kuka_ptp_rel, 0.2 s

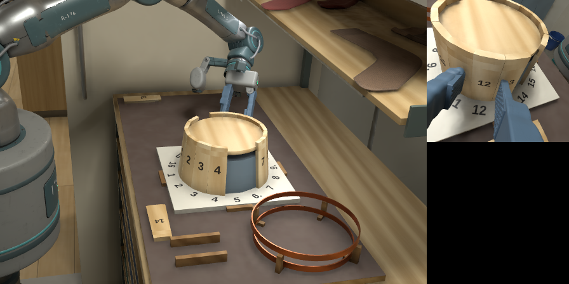R joints -26 65 61 -30 96 -29, 589 139 104, -33 -71 -63, -90 44 -2, 47. Torso joints 247. Base. Camera 332 -1103 701, 16 87 -46, 99 -16 5

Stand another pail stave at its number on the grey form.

PTP_REL {A1 -0.09, A2 0.07, A3 -0.11, A4 0.05, A5 0.05, A6 0.05}
GRIP(52.0)
